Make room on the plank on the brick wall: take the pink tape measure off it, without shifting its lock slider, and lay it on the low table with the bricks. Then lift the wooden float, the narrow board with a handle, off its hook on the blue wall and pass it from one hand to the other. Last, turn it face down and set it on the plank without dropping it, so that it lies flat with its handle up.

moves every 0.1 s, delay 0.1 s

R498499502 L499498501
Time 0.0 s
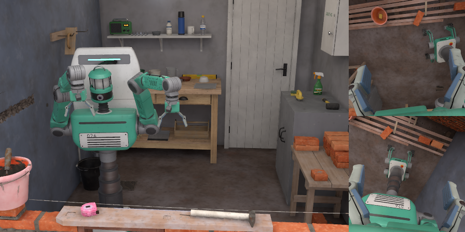C518 R378644705500600500400500498116e341631771 L491662711500600500400500498116e444621781

hold
Re497504494
hold
Re494505491
hold
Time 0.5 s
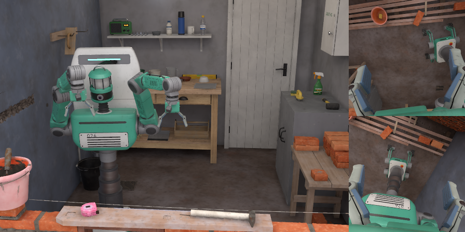C518 R378644705500600500400500498116e339631769 L491662711500600500400500498116e444621781

Re495506491
hold
hold
hold
hold
B500501498
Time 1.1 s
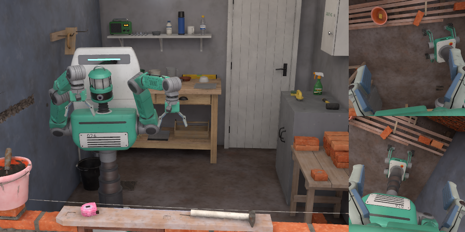C518 R378644705500600500400500498116e337631768 L492662711500600500400500498116e444621781

B498502493
B495505486
B493508478
L499498503 B491511470
B489513462
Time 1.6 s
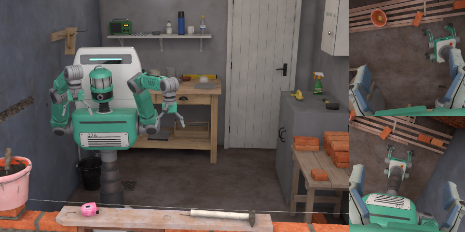C518 R374644708500600500400500503116e337631771 L487662708500600500400500503116e444621780

B487515455
B486517449
B484520443
B482522437
B481524431
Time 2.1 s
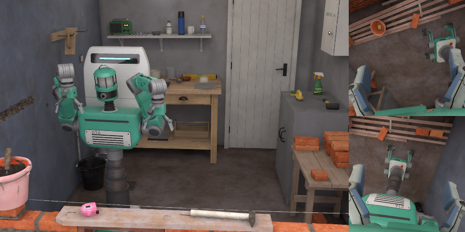C518 R360644719500600500402500521116e336631787 L472662698500600500402500521116e443621778

B480526427
B479527423
B478528420
B477529418
B477530416
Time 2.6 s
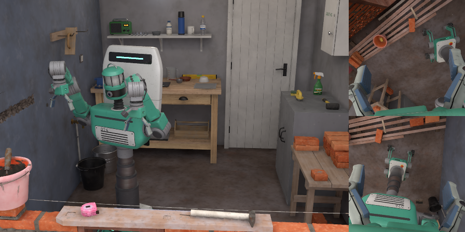C518 R345644740500600500412500548116e340631812 L447662689500600500412500548116e441621774

B477530415
B477530415
B477530415
B477530416
B477529418
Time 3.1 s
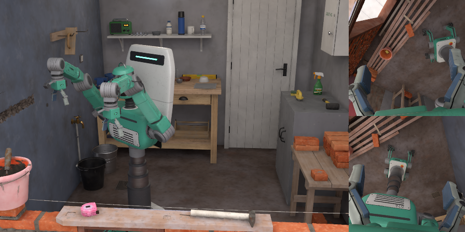C518 R336644768500600500431500572116e353631838 L416662688500600500431500572116e437621770

B478528421
B479527424
B481525428
B482523433
B483522438
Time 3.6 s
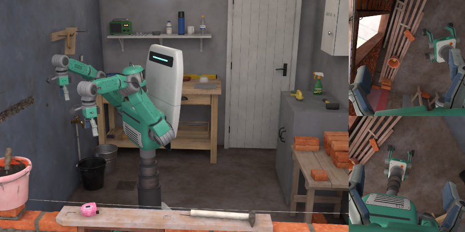C518 R335644797500600500456500590116e375631860 L388662696500600500456500590116e432621768

B484520444
B486517450
B488514457
B489512464
B491510472
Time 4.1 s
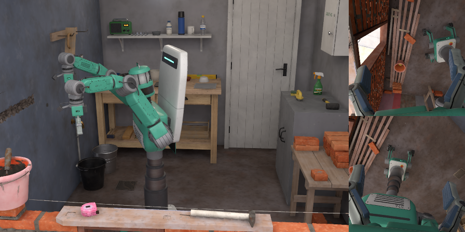C518 R339644811500600500472500596116e387631867 L374662703500600500472500596116e430621767

B494507479
B497504487
B498502495
hold
hold
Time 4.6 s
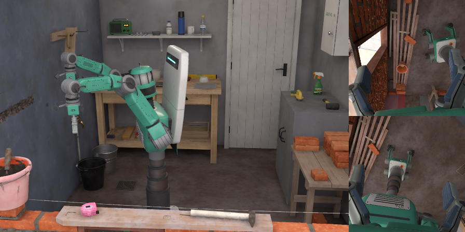C518 R340644816500600500477500597116e393631869 L370662706500600500477500597116e429621767

hold
hold
hold
L501505484500508500500
L500513466500517500495
L500521451500523500500
